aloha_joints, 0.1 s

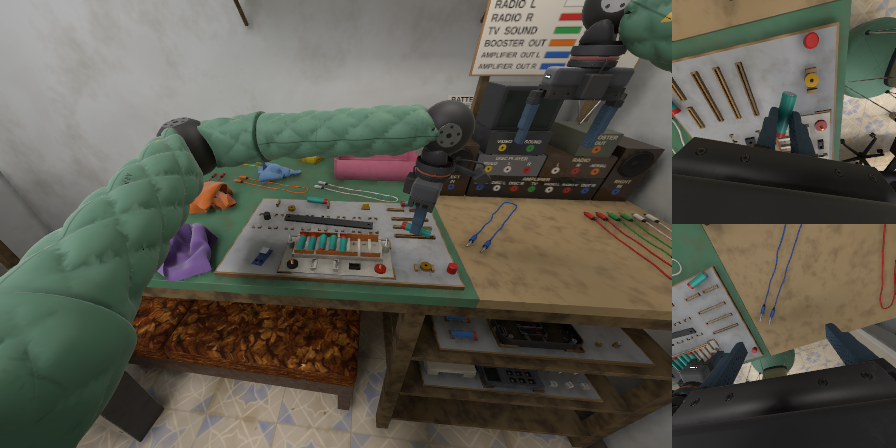R joints 100 52 -70 102 -78 115 -126, 727 -307 1086, 0 0 -100, 0 -100 0, 110. L joints 97 23 -84 113 98 -98 -16, 621 -68 914, 2 5 -100, -96 29 0, 17. Torso joints 455. Base. Camera 148 14 1232, 80 17 -57, 21 -98 0
[1.694, 0.406, -1.459, 1.975, 1.711, -1.718, -0.280, 0.16, 1.746, 0.902, -1.225, 1.781, -1.354, 2.013, -2.196, 1.00, 0.455, 0.000, 0.000, 0.000]

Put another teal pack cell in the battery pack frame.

[1.716, 0.475, -1.478, 2.031, 1.719, -1.753, -0.688, 0.00, 1.746, 0.903, -1.224, 1.780, -1.354, 2.014, -2.197, 1.00, 0.455, 0.000, 0.000, 0.000]
